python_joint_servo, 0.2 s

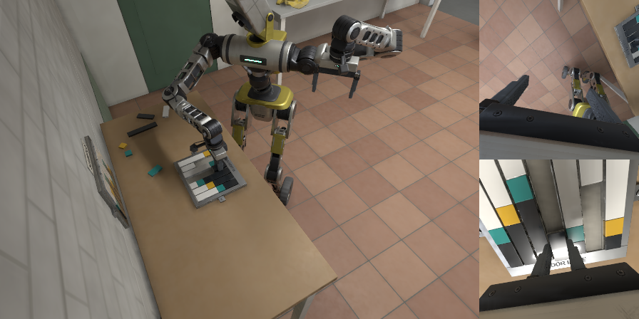R joints 69 16 -76 82 69 -95 104, 471 -36 37, -1 0 -100, -65 -76 0, 29. L joints 170 67 -132 107 -54 115 -143, 301 349 377, 0 0 -100, 0 -100 0, 110. Torso joints 414. Base. Camera 1160 377 975, -60 -27 -75, -36 93 -5
right.servo_j([1.205, 0.275, -1.325, 1.431, 1.209, -1.653, 1.809])
right.gripper.move(0.029)
left.servo_j([2.960, 1.169, -2.298, 1.863, -0.948, 2.006, -2.494])
left.gripper.move(0.110)
torso.move(0.414)
base.move(0.000, 0.000, 0.000)

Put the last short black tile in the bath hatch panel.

right.servo_j([1.198, 0.271, -1.328, 1.418, 1.204, -1.645, 1.801])
right.gripper.move(0.019)
